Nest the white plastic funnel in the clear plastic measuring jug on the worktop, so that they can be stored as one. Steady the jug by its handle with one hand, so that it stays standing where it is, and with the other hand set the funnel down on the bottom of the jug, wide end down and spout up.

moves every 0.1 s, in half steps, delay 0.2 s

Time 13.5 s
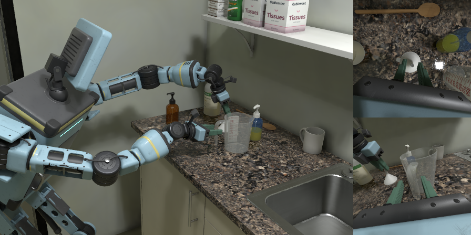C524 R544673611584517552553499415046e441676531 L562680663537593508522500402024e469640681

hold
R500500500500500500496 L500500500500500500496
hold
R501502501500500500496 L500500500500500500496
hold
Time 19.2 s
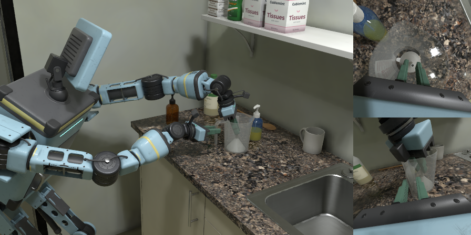C524 R544674611584517552553499415022e441676532 L566679612537593492479499402027e476641647

L494478500
R500500500500500500524 L489458502
L480436505
R496500498 L473422506501500501514e485452513
R482496489 L467412506500498500500
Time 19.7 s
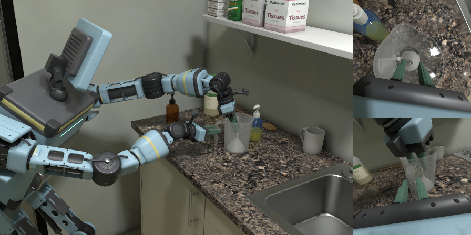C524 R544674611584517552553499415024e441676532 L565675612537593492479499402032e476639648

R463492474 L466414504500492497500
R442486461500502500500 L465444497502482496500
R429480451500502503500 L465478488500474494500
R423476443501504504500 L465494486499468493500
R422474441501504504500 L465498486500468492500
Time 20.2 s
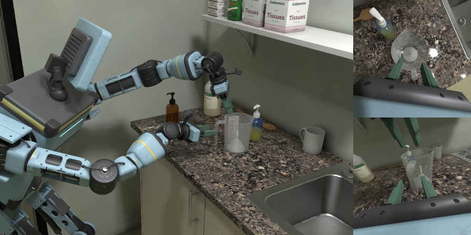C524 R536672606584517551552499415046e440681522 L557655613539592495486500401046e472627653

R422472438501506504500e475520431 L464498487502468493500
R422472436501506504500 L464498487502468493500
R422474438503506506500 L465496486500468492500
R422472438503506506500 L465500486499468493500
R428474441501504504500 L468506489499468493500
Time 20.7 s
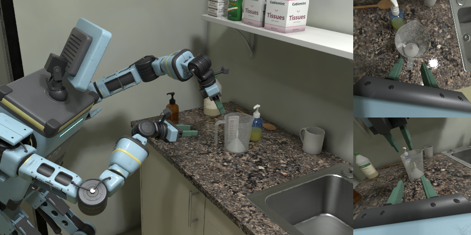C524 R515665589586520548548501412046e434687502 L547653609545589508516501401046e470623658

R435476446501504504500 L472518490502468493500
R448482458 L482540495502470493500
R467488473501502501500 L493558498500476494500
R485494487501502501500 L500556503500482497500
L501542501499490499500
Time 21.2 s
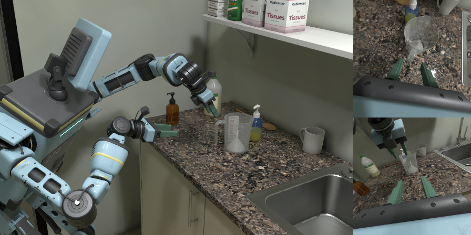C524 R497659574587522544545504411046e428686487 L539657607547585523544500410046e470622656

L500520500499496499500
hold
hold
L506520503500498500500
L514540506501496499500
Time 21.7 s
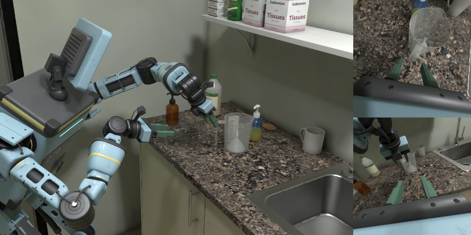C524 R495658573587523544544505410046e427686486 L539666607547584527552499415046e471625656

L518546508
L519538509500498500500
L518532511
L515528511
L510518505
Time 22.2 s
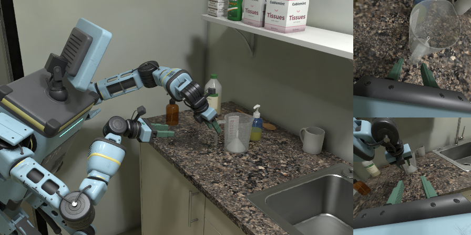C524 R495658573587523544544505410046e427686486 L543675609546584528554499416046e473629656

hold
hold
L499500501500500500495
hold
L500500500500500500495
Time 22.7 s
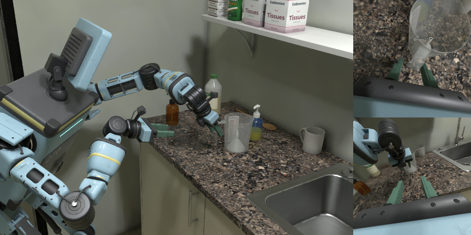C524 R495658573587523544544505410046e427686486 L545679610546584528554499416046e473632656

hold
L500500500500500500495
hold
L500500500500500500495
hold
